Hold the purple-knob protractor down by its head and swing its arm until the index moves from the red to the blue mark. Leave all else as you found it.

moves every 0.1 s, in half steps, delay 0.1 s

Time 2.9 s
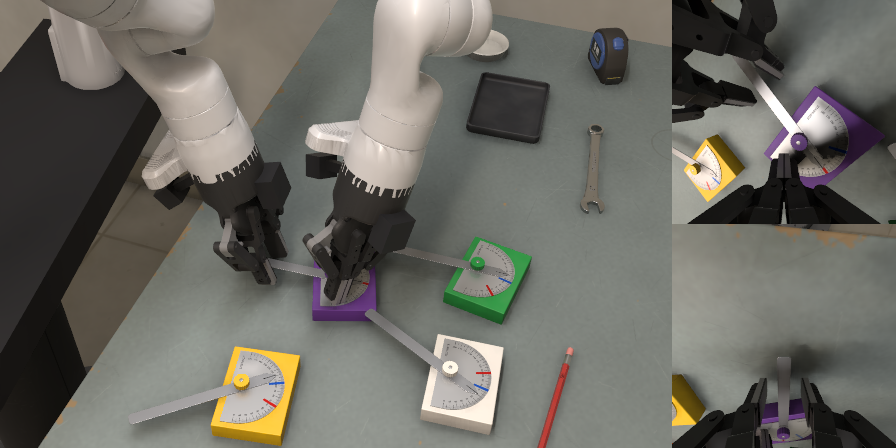C545 R479684416528596493526500597037e438553368 L498682404473594481577533554000e486592489

R500500500500500500473
hold
hold
hold
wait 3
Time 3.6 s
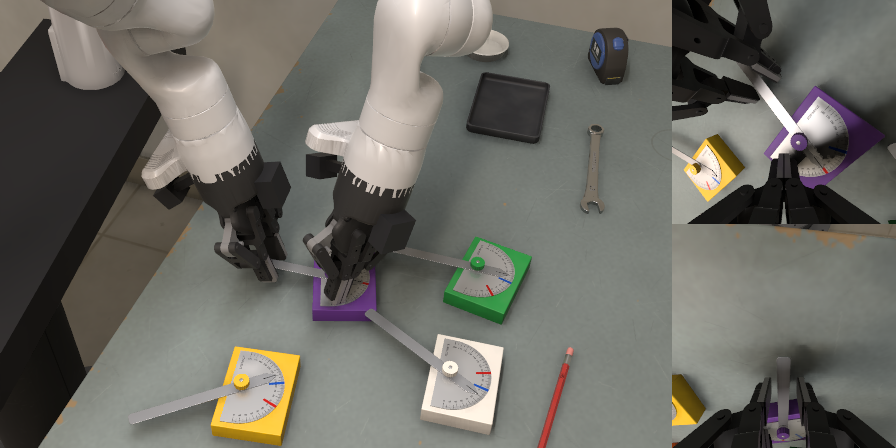C545 R479684416528596493526500597021e437553368 L498682404473594481577533554000e486592489

hold
hold
R501500497500494500497
R499500491500484500500
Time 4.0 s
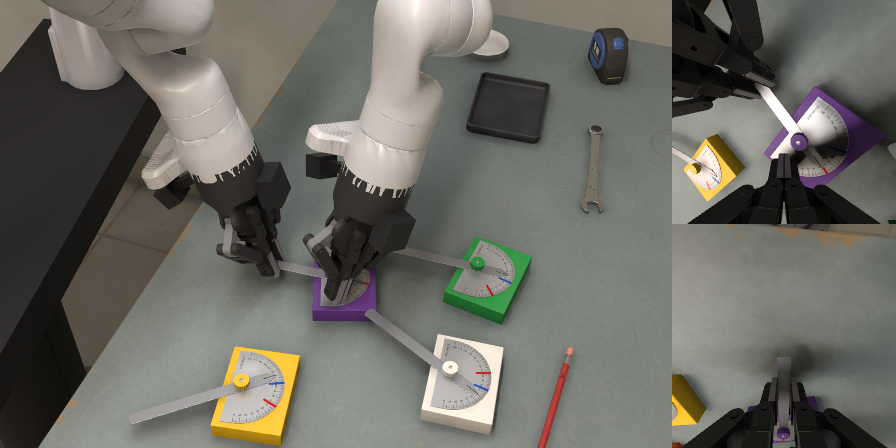C545 R479684416528596493526500597011e437553368 L498682403473594481577533554000e486592489

R497500485500476500500
R499500481500468500500
R500500478500464500507
R503500479500464500500
